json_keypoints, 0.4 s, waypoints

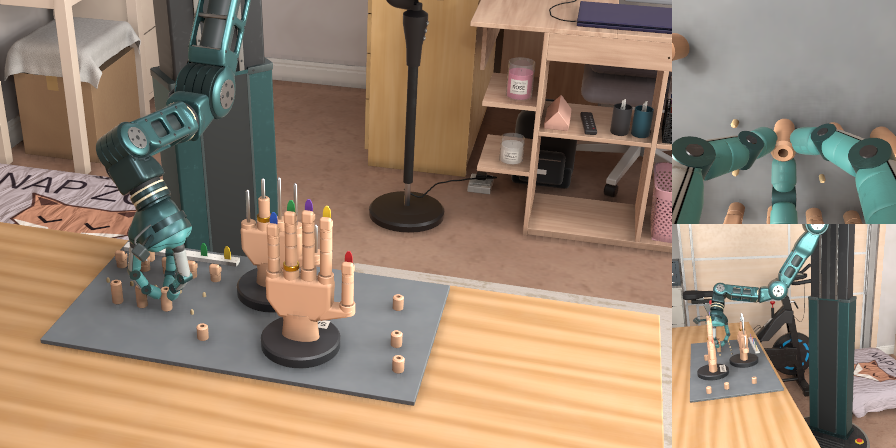R 418 -353 900, 0 1 -100, -94 -35 0, 12, tips 0 -15 152, 12 7 152, -12 7 152. Base. Camera 1778 -823 1792, -76 44 -48, 50 87 1
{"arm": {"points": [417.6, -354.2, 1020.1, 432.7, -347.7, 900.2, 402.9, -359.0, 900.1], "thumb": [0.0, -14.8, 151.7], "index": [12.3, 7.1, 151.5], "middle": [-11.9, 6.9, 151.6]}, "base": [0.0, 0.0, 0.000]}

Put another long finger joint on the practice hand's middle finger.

{"arm": {"points": [417.7, -353.4, 1038.0, 427.3, -349.1, 918.0, 408.6, -356.2, 917.9], "thumb": [0.0, -4.1, 146.4], "index": [-0.4, -0.2, 144.5], "middle": [0.9, -0.4, 144.5]}, "base": [-0.1, 0.0, 0.000]}
